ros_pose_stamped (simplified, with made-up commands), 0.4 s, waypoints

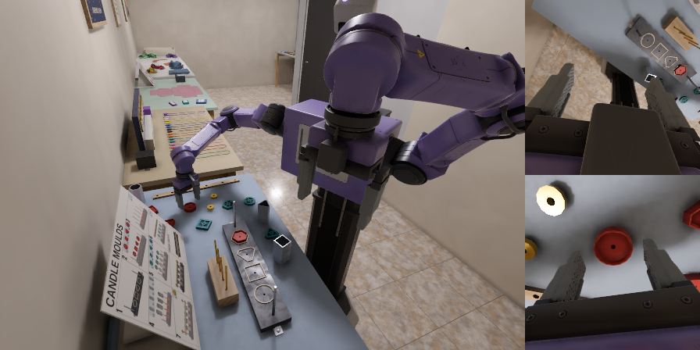R 362 -457 42, 0 0 -100, 100 5 0, 74. L 504 216 469, 0 0 -100, 0 -100 0, 94. Base. Camera 826 343 718, -65 -55 -52, -66 75 3
right_pose: {position: {x: 0.3617, y: -0.4573, z: 0.0420}, orientation: {x: 0.689, y: 0.725, z: 0.000, w: 0.000}}
right_gripper: {position: 0.0745}
left_pose: {position: {x: 0.5044, y: 0.2161, z: 0.4691}, orientation: {x: -1.000, y: 0.000, z: 0.000, w: 0.000}}
left_gripper: {position: 0.0940}
base: {forward: 0.0000, left: 0.0000, turn_left: 0.000}

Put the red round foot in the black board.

right_pose: {position: {x: 0.3624, y: -0.4579, z: 0.0191}, orientation: {x: 0.689, y: 0.725, z: 0.000, w: 0.001}}
left_pose: {position: {x: 0.5046, y: 0.2161, z: 0.4690}, orientation: {x: -1.000, y: 0.000, z: 0.000, w: 0.000}}
